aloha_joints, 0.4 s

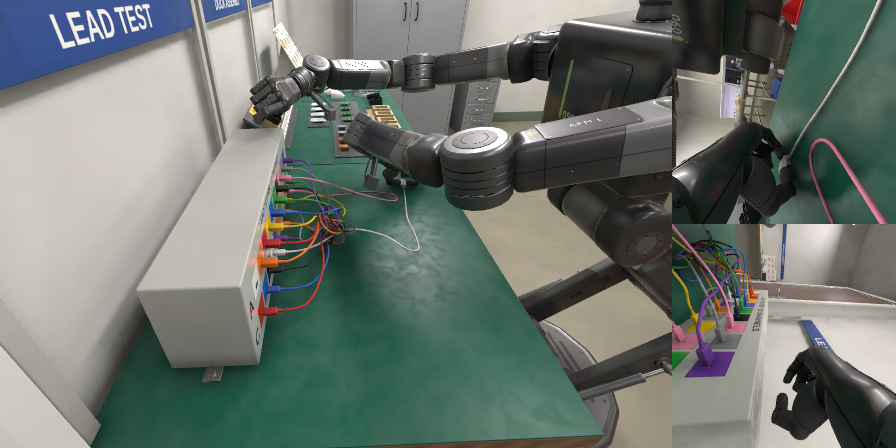R joints 79 37 -65 64 137 -35 -120, 731 -151 184, 83 31 -47, -13 92 38, 6, tips 17 32 106, 18 62 108, 6 43 74, -10 40 66, -21 39 59. L joints 81 -5 -91 61 126 -80 -140, 373 -184 0, -7 -57 -82, 99 -12 0, 3, tips 18 -34 106, 19 -61 107, 6 -44 65, -10 -41 58, -21 -39 53. Torso joints 222. Base. Camera 572 623 431, -2 -83 -56, -100 4 -2
[1.415, -0.092, -1.592, 1.065, 2.205, -1.388, -2.436, 0.04, 0.018, -0.034, 0.106, 0.019, -0.061, 0.107, 0.006, -0.044, 0.065, -0.010, -0.041, 0.058, -0.021, -0.039, 0.053, 1.379, 0.648, -1.139, 1.109, 2.387, -0.606, -2.097, 0.07, 0.017, 0.032, 0.106, 0.018, 0.062, 0.108, 0.006, 0.043, 0.074, -0.010, 0.040, 0.066, -0.021, 0.039, 0.059, 0.222, 0.000, 0.000, 0.000]

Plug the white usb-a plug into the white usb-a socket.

[1.419, -0.088, -1.589, 1.072, 2.202, -1.388, -2.432, 0.00, 0.018, -0.041, 0.102, 0.020, -0.052, 0.104, 0.006, -0.045, 0.063, -0.010, -0.041, 0.057, -0.021, -0.040, 0.052, 1.380, 0.648, -1.139, 1.110, 2.386, -0.605, -2.096, 0.06, 0.017, 0.031, 0.107, 0.018, 0.062, 0.108, 0.006, 0.043, 0.073, -0.010, 0.040, 0.066, -0.021, 0.039, 0.059, 0.222, 0.000, 0.000, 0.000]
